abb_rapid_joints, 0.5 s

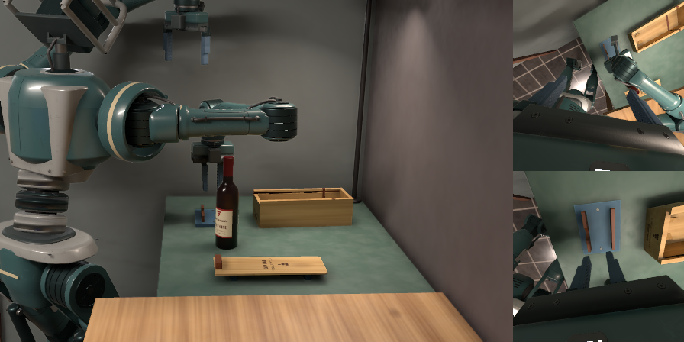R joints 94 56 -98 126 -92 85 25, 362 -204 951, 0 -1 -100, 71 -70 1, 28. L joints 134 -13 -84 53 129 -110 76, 347 -122 1295, 0 0 -100, 0 -100 0, 110. Torso joints 403. Base. Camera -1060 -1216 1486, 82 50 -27, 53 -85 3
T_ROB_R: MoveAbsJ [93.6,56.0,-98.2,125.8,-91.6,85.1,24.5], vmax, fine, tool0;
T_ROB_R: g_MoveTo 28.4;
T_ROB_L: MoveAbsJ [133.9,-12.6,-83.7,53.3,128.7,-110.3,75.6], vmax, fine, tool0;
T_ROB_L: g_MoveTo 110.0;
Set_torso [403.5];
Set_base [0.0,0.0,0.0];

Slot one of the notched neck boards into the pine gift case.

T_ROB_R: MoveAbsJ [86.7,52.3,-101.4,125.0,-99.4,80.1,36.4], vmax, fine, tool0;
Set_base [0.0,0.1,0.0];
